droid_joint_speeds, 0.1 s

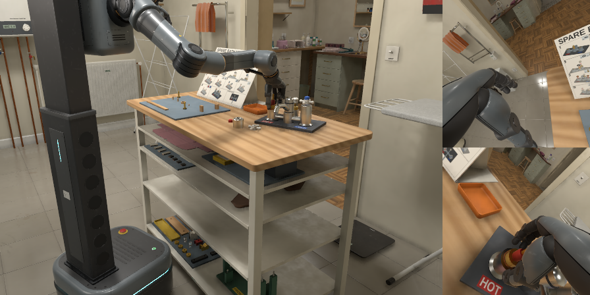R joints -4 55 0 94 56 -53 -3, 525 -511 930, -1 0 -100, 100 7 -1, 50, tips 17 14 124, 27 80 125, 6 80 124, -13 40 67. L joints 44 48 -19 105 39 -98 45, 643 268 1217, 0 0 -100, -98 -19 0, 96, tips 17 13 122, 29 -106 123, 6 -107 125, -18 -107 121. Torso joints 779. Base. Camera -808 -1313 1288, 73 60 -34, 63 -78 -1

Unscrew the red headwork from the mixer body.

[0.00, 0.00, 0.00, 0.00, 0.00, 0.00, 0.00, 0.55, 0.004, 0.051, 0.002, 0.000, -0.044, 0.000, 0.000, -0.044, -0.005, 0.000, 0.000, 0.000, 0.00, 0.00, 0.00, 0.00, 0.00, 0.00, 0.00, 0.00, 0.000, 0.000, 0.000, 0.000, 0.000, 0.000, 0.000, 0.000, 0.000, 0.000, 0.000, 0.000, 0.000, 0.000, 0.000, 0.00]
